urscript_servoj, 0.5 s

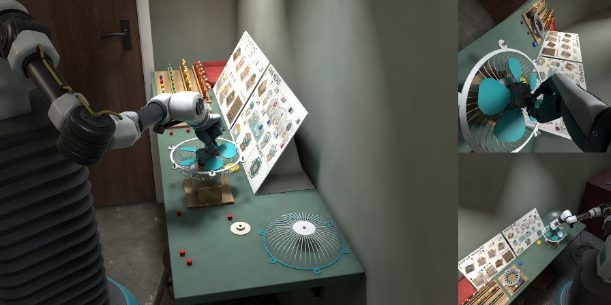R joints -21 69 121 53 -39 -29, 430 -388 156, 34 -28 -90, 60 80 -2, 8, tips 16 31 124, 15 63 125, 7 45 63, -10 43 56, -22 42 51. Torso joints 439. Base. Camera -332 -1347 848, 56 66 -50, 76 -65 -1
servoj([-0.3704, 1.2090, 2.1150, 0.9261, -0.6800, -0.4977])
rq_move(234)
set_thumb([0.016, 0.031, 0.124])
set_index([0.015, 0.063, 0.125])
set_middle([0.007, 0.045, 0.063])
set_ring([-0.010, 0.043, 0.056])
set_little([-0.022, 0.042, 0.051])
set_torso([0.439])
set_base([0.000, 0.000, 0.0000])

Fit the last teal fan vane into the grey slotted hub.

servoj([-0.4306, 1.1025, 2.1127, 0.6611, -0.6184, -0.3328])
rq_move(255)
set_thumb([0.016, 0.042, 0.121])
set_index([0.017, 0.053, 0.122])
set_little([-0.021, 0.042, 0.050])
set_base([0.000, 0.000, 0.0002])
